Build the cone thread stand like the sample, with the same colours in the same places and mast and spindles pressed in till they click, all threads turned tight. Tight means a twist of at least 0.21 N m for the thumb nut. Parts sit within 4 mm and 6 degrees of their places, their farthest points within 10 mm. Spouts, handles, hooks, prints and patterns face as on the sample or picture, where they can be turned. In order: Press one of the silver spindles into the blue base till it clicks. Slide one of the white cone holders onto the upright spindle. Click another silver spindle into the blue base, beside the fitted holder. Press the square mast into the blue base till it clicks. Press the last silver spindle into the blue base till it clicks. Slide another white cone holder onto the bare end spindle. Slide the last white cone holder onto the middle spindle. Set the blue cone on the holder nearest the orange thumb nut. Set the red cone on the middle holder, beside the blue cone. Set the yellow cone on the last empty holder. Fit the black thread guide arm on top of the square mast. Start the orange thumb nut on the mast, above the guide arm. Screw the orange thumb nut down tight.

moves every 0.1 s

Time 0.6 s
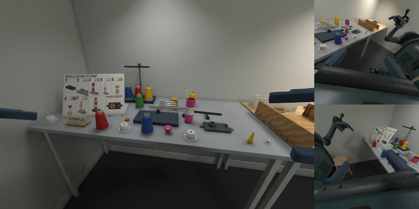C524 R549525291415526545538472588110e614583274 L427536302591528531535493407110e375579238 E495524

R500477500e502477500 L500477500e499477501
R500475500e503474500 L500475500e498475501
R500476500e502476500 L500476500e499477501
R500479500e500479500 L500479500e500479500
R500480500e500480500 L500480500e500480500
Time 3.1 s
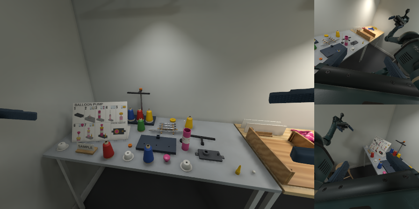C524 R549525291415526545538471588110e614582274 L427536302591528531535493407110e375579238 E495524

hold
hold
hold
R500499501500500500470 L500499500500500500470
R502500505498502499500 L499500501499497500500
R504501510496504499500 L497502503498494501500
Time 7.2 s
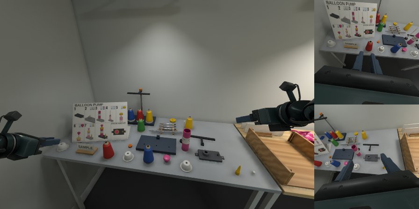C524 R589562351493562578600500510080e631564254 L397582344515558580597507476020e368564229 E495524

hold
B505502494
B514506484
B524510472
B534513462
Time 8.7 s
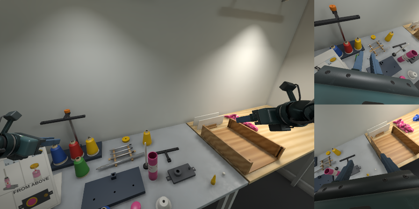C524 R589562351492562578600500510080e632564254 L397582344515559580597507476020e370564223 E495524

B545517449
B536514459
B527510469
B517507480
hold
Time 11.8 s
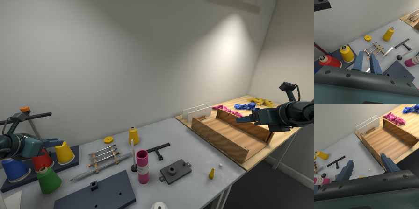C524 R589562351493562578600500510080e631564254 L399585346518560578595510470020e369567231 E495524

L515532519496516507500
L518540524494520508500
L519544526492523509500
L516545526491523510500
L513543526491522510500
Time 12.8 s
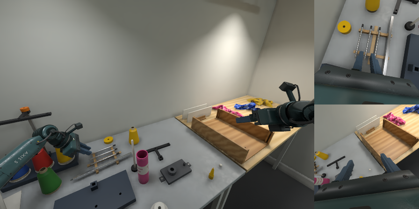C524 R589562351493562578600500509080e631564254 L411621366541583539555512417020e391580270 E495524

L500502502499501501500
hold
L500500500
hold
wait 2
L501503501
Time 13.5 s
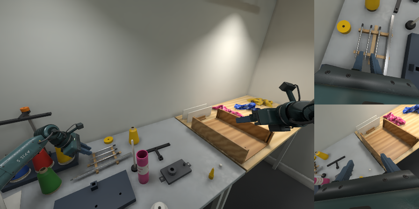C524 R589562351493562578600500510080e631564254 L411621367540583538554512417020e391580272 E495524

L503508502
L507515504
L510520507501499499500
L511523509
L510523509
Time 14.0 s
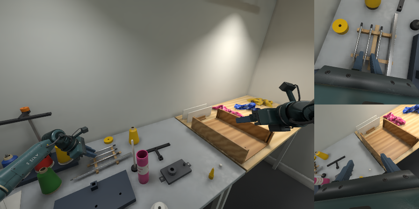C524 R589562351493562578600500510080e631564254 L415630370541583539555512417020e395583274 E495524

L509519508
L507514507
L504509505
L502505503
L501502501
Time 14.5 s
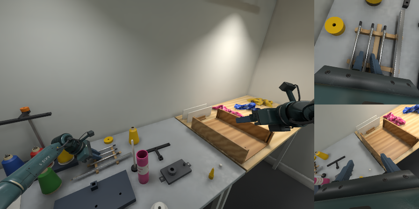C524 R589562351493562578600500510080e631564254 L419637373541583539555512417021e400584277 E495524

hold
L501501500500500500480
hold
hold
hold
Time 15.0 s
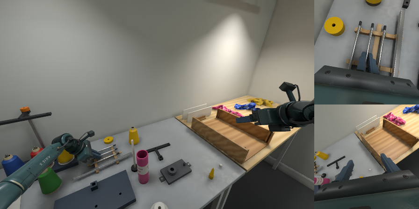C524 R589562351493562578600500510080e631564254 L419637373541583539555512417007e400584277 E495524

hold
hold
L500497500
L500492500
L500483498500499500500
L502477495499498499500
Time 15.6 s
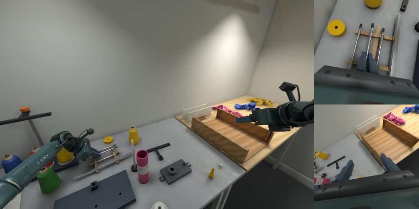C524 R589562351493562578600500510080e631564254 L419632372540583539556512418007e399583276 E495524

L505474488496497496500
L508474480492494493500
L512477472488491490500
L515480467485488488500e487504484
L515483465483487487500
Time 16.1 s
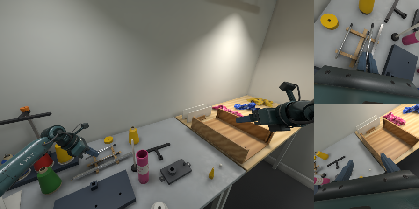C524 R589562351493562578600500510080e631564254 L425619359548582530568487428007e391582270 E495524

L515484466482487487500
L514484469481486488500
L513485471480486489500
L513486473480486489500
L512488476480486490500
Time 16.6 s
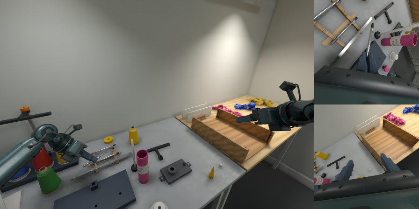C524 R589562351493562578600500510080e631564254 L431611345558580517577454455007e387582263 E495524

L511489479481486491500
L511488481481486491500
L510489482480485491500
L510491484480485492500
L510492486480485493500
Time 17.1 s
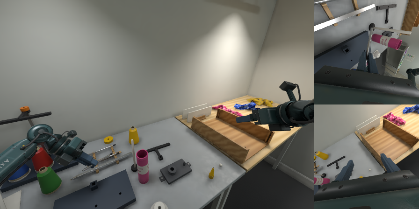C524 R589562351493562578600500510080e631564254 L438605334568573506573432502007e385582260 E495524

L510492488480485493500
L510493489480484493500
L510494489480484493500
L510494491480485494500e501505495
L511495493481485494500
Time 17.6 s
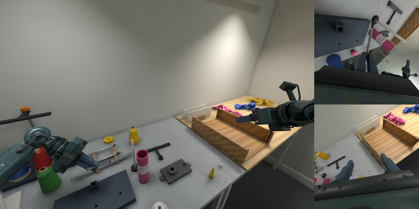C524 R589562351493562578600500510080e631564254 L443601328576565501557433547007e384583258 E495524

L511497493481484495500
L510497494481483495500
L511497495481483495500
L512498496480482494500
L512499496481482495500
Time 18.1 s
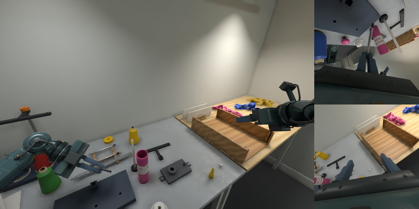C524 R589562351493562578600500510080e631564254 L449600326582558504529452583007e383585254 E495524

L511500496482482495500
L511500497482482496500
L513502497482482496500
L514502497483482496500
L513503497484482496500
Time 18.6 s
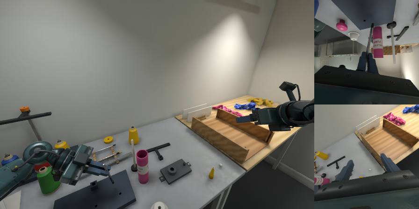C524 R589562351493562578600500510080e631564254 L456601324583554514495482598007e382585250 E495524

L512503498485483497500
L511503499487485497500
L508502499491490498500
L504501499495494499500
hold
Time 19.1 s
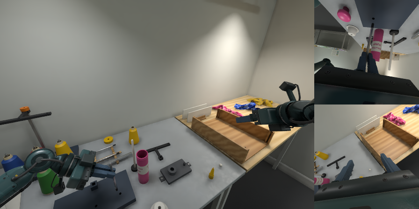C524 R589562351493562578600500510080e631564254 L461602324581554522475499597007e381585247 E495524

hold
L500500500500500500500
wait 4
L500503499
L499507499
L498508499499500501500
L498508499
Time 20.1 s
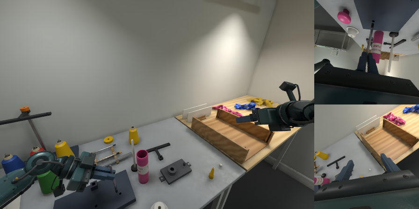C524 R589562351493562578600500510080e631564254 L460604323581555521475500597007e381585247 E495524

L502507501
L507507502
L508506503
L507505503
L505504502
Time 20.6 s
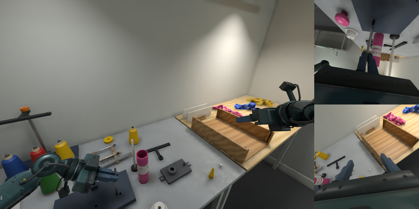C524 R589562351493562578600500510080e631564254 L463608324581555521475500597007e382587248 E495524

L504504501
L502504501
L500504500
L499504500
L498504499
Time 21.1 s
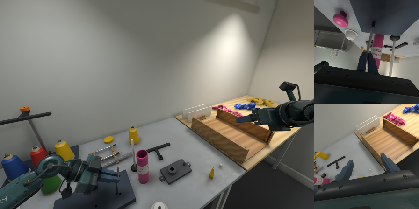C524 R589562351493562578600500510080e631564254 L464610324581555521475500597007e383588248 E495524

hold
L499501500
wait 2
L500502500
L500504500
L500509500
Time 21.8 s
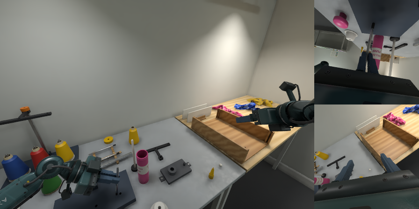C524 R589562351493562578600500510080e631564254 L463610324581555521475500597007e383588248 E495524

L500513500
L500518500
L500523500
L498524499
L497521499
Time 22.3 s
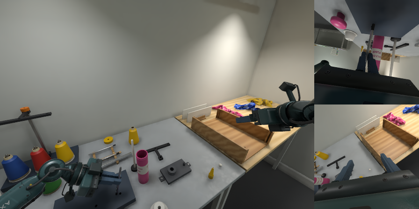C524 R589562351492562578600500510080e631564255 L464613325583552522475499597007e384590247 E495524

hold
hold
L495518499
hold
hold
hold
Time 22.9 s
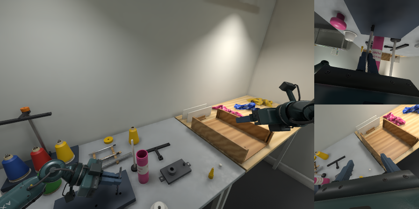C524 R589562352492562578600500510080e630564255 L464613325583552522475499597007e384591247 E495524

L495514499
L495510499
L496505499
L496500498
L497498499
L499496500
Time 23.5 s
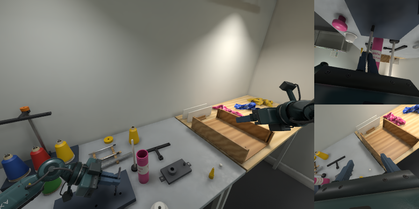C524 R589562351493562578600500510080e631564254 L463613324581555521475500597007e384589247 E495524

hold
hold
hold
L500502500
L500504500
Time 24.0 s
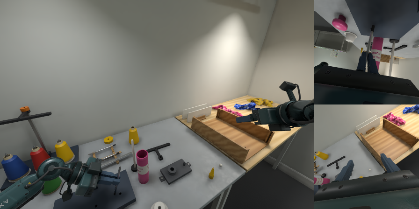C524 R589562351493562578600500510080e631564254 L463613324581555521475500597007e383589247 E495524

L501505500
L501505500
L500504500
hold
hold
L500504500500500500507
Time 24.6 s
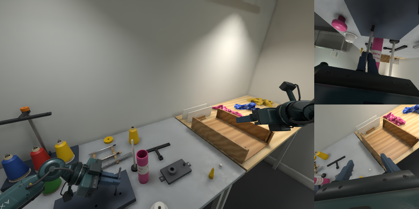C524 R589562351493562578600500510080e631564254 L463613324581555521475500597007e384589248 E495524

hold
L498504499
L496503499
L493503498
L490502498499500502507e497499495
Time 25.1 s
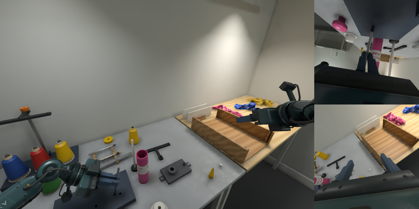C524 R589562351493562578600500510080e631564254 L462613324581554521475500597007e383589246 E495524

L489502497
L490501497500500501500
L492501498
L495501499
hold
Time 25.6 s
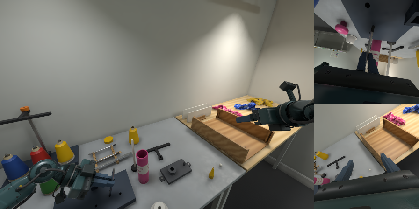C524 R589562351493562578600500510080e631564254 L458613323581555521475500597007e382588244 E495524

hold
L499501500500500500490
hold
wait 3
L500498500
L501494500
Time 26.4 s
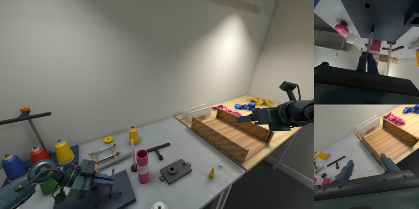C524 R589562351493562578600500510080e631564254 L458613323581555521475500597007e381588244 E495524

L504487501
L507484502
L508488502
L506492502
L503496501
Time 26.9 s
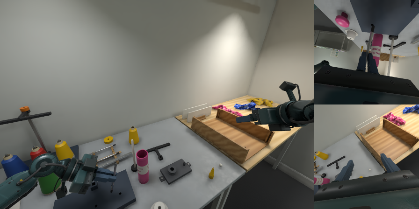C524 R589562351493562578600500510080e631564254 L461607324581555521475500597007e382587247 E495524

hold
hold
hold
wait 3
Le497495501
Le492486503
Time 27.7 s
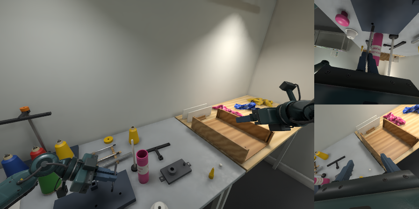C524 R589562351493562578600500510080e631564254 L461607324581555521475500597007e381586247 E495524

Le489480504
Le490479504
L499500499499500500500e491479504
Le492480505
Le493481505
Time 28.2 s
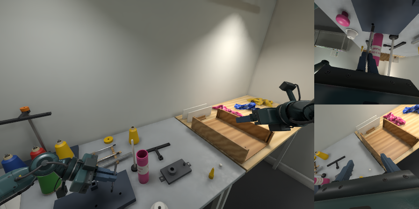C524 R589562351493562578600500510080e631564254 L461607324581555521475500597007e376575249 E495524

L500500500
hold
hold
hold
L499501500501500497500
L498503500502500493500
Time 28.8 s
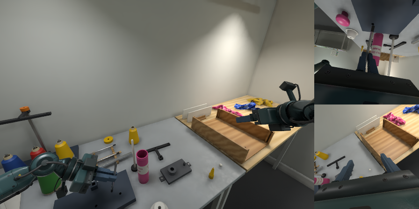C524 R589562351493562578600500510080e631564254 L461607324582554521475500597007e375573250 E495524

L497505499503500488500
L496506499504500485500
L497505500504500487500
L498503500503500491500
hold
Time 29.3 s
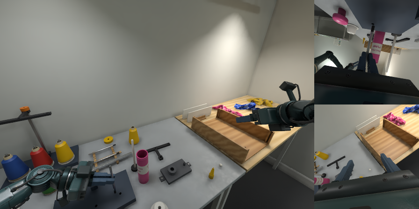C524 R589562351493562578600500510080e631564254 L460609323591534524475499597007e377580244 E495524

hold
L500500500500500500500
hold
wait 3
L503501500500500499500
L505503501
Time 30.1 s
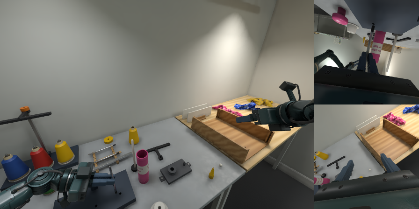C524 R589562351493562578600500510080e631564254 L460610323592532524475499597007e377580244 E495524

L505504501
L505503501501500500500
L505503501
L505503501
L503503501
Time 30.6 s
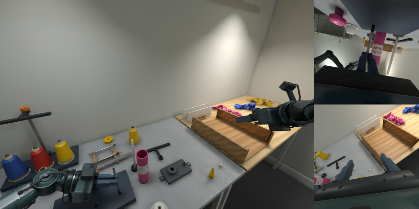C524 R589562351493562578600500510080e631564254 L463612324592532524475499597007e378582245 E495524

L502502501
L502502501
L503502501
L502503500
L501504500
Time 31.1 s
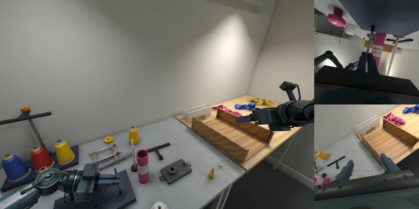C524 R589562351493562578600500510080e631564254 L464613325592532524475499597007e379583246 E495524

L500506500
L500508500
L500508500
hold
hold
hold
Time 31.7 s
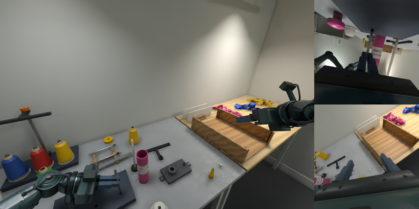C524 R589562351493562578600500510080e631564254 L463615324592532524475499597007e379584245 E495524

L500500500500500500508
hold
hold
L500500500500500501500
L500500500499500504500
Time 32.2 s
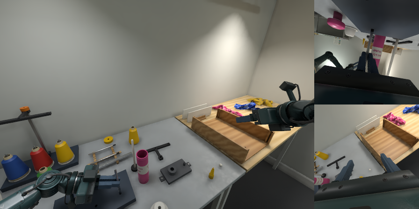C524 R589562351493562578600500510080e631564254 L464615324591533524475499597007e379584246 E495524

L499500500498499506500
L499501500498499507500
L499501499498500508500
L499501499498500509500
L499501500498500509508
